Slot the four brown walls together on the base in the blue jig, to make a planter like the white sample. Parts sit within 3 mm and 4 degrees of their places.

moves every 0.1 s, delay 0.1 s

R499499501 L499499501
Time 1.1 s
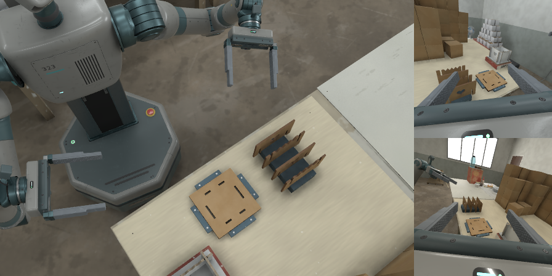C567 R437739322597515518520492402128e349809319 L535757400503525403404474490128e504809504

B497504500
B489513500
B479526500
B472536501
R502498505 L502500505 B468540501
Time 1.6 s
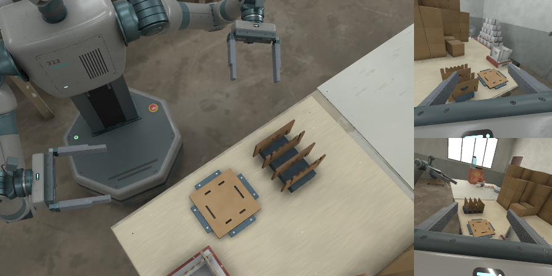C567 R441739330597515519520492402128e352809325 L539756408503526403404474490128e507809511

B468539501
B473533500
B481523500
B491511500
hold
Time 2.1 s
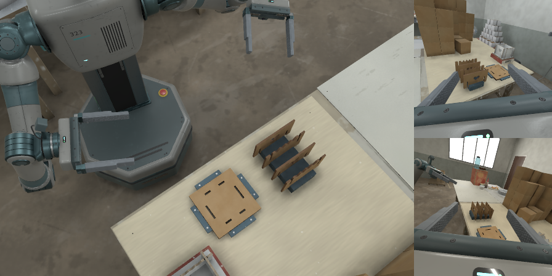C567 R453739352597515518520492402128e363809347 L550757430503525403404473490128e518809532

hold
hold
hold
hold
hold
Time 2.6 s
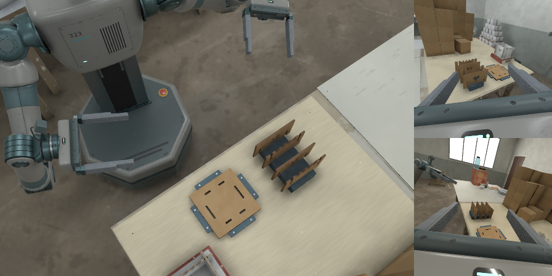C567 R452739351597515519520492402128e364809347 L550757429503525403404474490128e518809533

hold
R498499500
hold
hold
R495499503 L500500497501502499460
R490500506 L501503493502504498460
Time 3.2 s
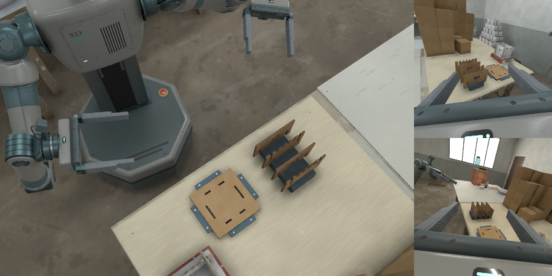C567 R452739351597515519520492402128e364809348 L550757429503525403404474490128e518809533

R481500512 L502506485503508496460
R473500517 L504510477505512494460
R467499521 L506513469506516492460
R466499522 L508516464508519491472
R471499518 L509518461509521490500
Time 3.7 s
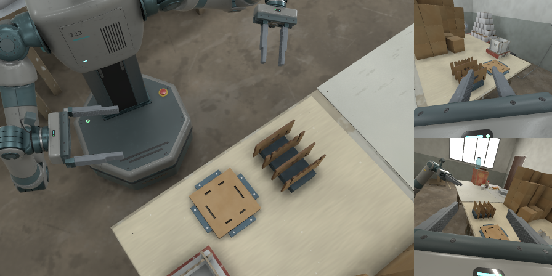C567 R444739356597515518519492402128e358810348 L552760421491531405402481503034e526806530

R478499514 L510519461509521490500
L510519461509521490500
L510519461509521490500
R496500502 L510519461509522489500
L511519461509521489500
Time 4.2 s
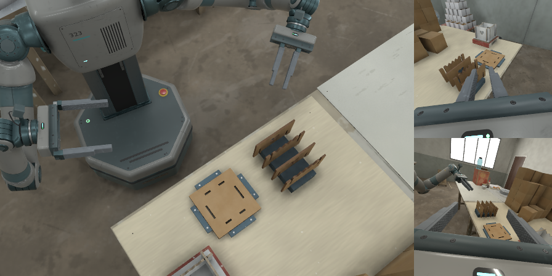C567 R437739361597515518520492402128e351810349 L556768405469545416405491531030e545792522

L511519462509521490500
R498499501 L511518464508520490500
L510515470507517491500
L509512476506514492500
L508510480505511493500
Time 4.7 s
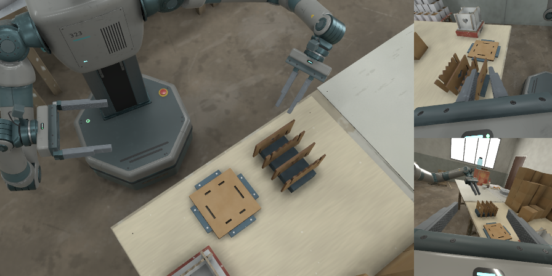C567 R437739361597515518520492402128e351810349 L560776390454559433417498556030e563771510

L507509482504510494500
L507509482504510495500
L507509480504511494500
L507510479505512494500
L507510477505513493500
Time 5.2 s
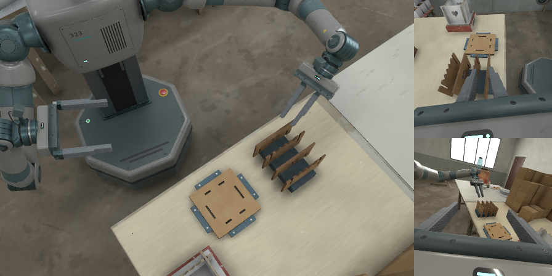C567 R437739361597515518520492402128e351810349 L564780383449566445426500568030e569763497

L507511475506514493500
L507510476506514493500
L506508480505512494500
L504505486504508495500
hold
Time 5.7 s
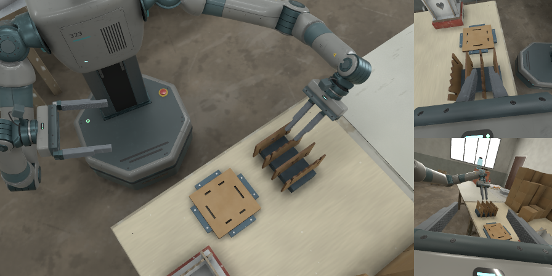C567 R437739360597515519520492402128e351810349 L568785374446574460440500580030e571767474

L500500497
R499499501
hold
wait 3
R497499501 L497498501
R497498501
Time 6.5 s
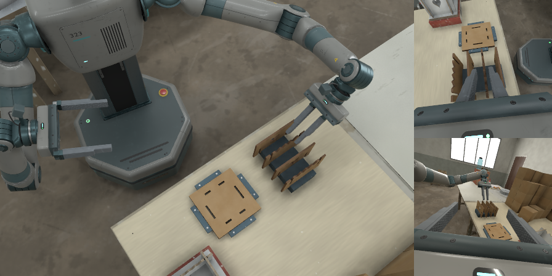C567 R437739361597515519520492402128e351810349 L568785372447576462442500581030e571767469

hold
hold
L499498501
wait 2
L497503499
L494510498
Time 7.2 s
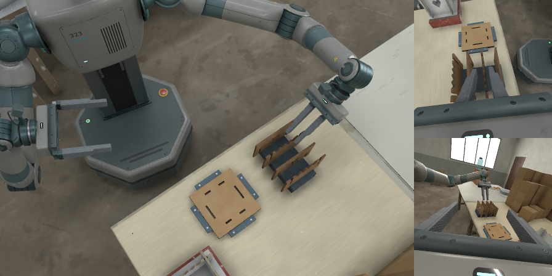C567 R437739361597515519520492402128e351810349 L568785373447576462441500581030e571767470

L490521495
L487530492
L484537490
L483539490
L484536491499501500500
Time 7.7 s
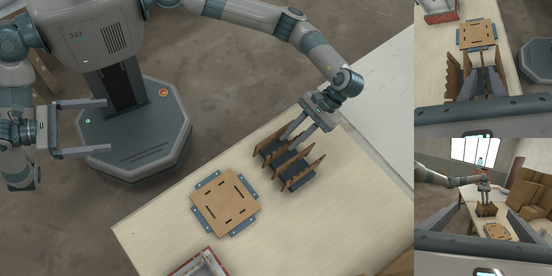C567 R437739361597515519520492402128e351810349 L564795370447576462442500581030e569771470

L487530493
L491521496
L494513497
hold
hold
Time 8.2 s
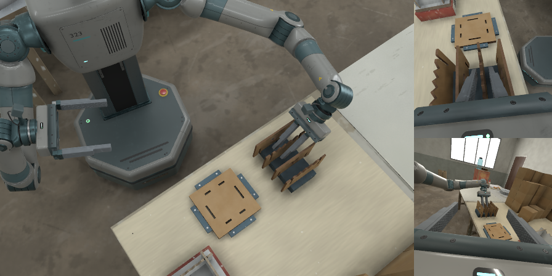C567 R437739361597515519520492402128e351810349 L560806367447575462442500582030e567776470

hold
L499499501500500500470
L499499501
hold
hold
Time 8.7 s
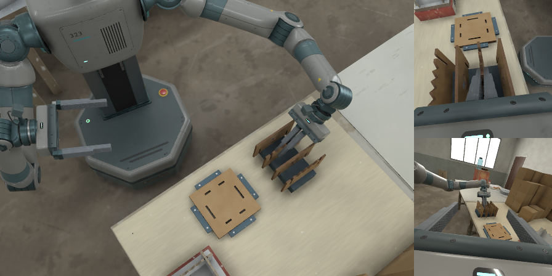C567 R437739361597515519520492402128e351810349 L560806367446575462442500582005e567777470

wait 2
L499494500
L499487500
L499475500
L498464500
L493456499
L487453496
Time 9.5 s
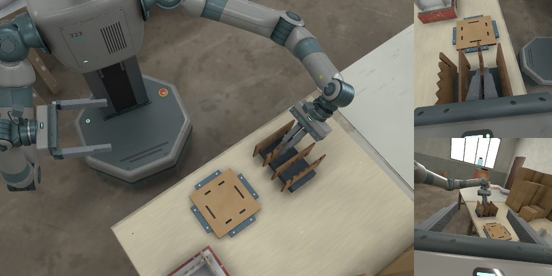C567 R437739361597515519520492402128e351810349 L560801367446575462442500582006e568775469

L475461489
L463472483
L450485477500500500500e494509474
L441495472
L435502470
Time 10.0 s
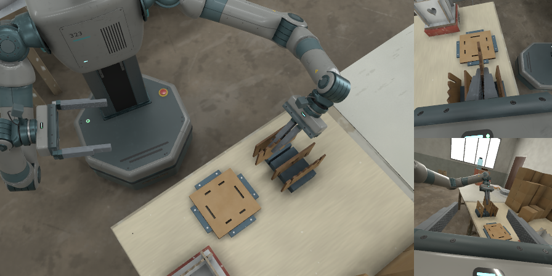C567 R437739361597515519520492402128e351810349 L550787362447576462442500582006e569772463

L433505469
L432505468
L432506469
L434508469
L438511472
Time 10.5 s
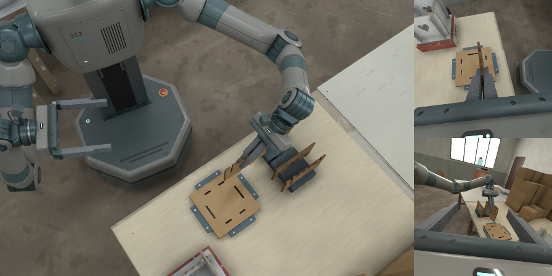C567 R437739361597515519520492402128e351810348 L525789349447576462442500581006e564778450

L447515476
L458518481
L472520488
L484520493
L492516497
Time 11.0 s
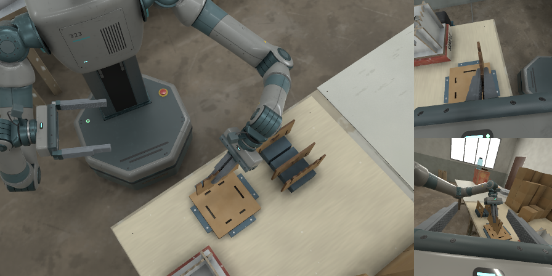C567 R437739361597515519520492402128e351810348 L505796340447576462442500582006e557784439

L497512500
hold
hold
hold
hold
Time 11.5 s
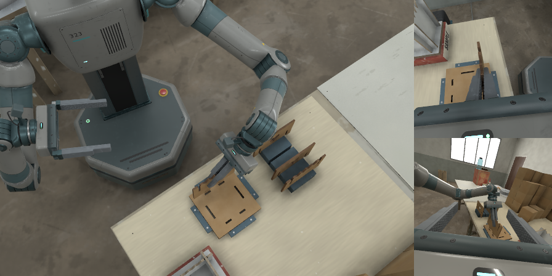C567 R437739361597515519520492402128e351810348 L503801339447575462442500581006e556787439

L499499500
hold
L499500500
L500503500
L500507500e496506500
L500510500e495508500
L500510500
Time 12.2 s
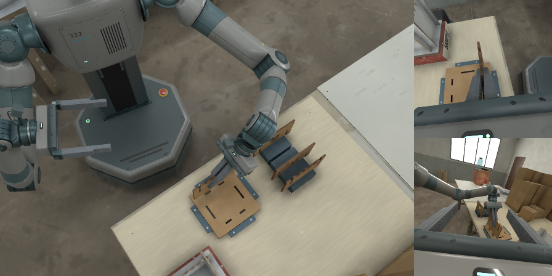C567 R437739361597515519520492402128e351810349 L503802339447575462442500581006e555787439

L500508500
L500505499
L501502498
L501501498
hold
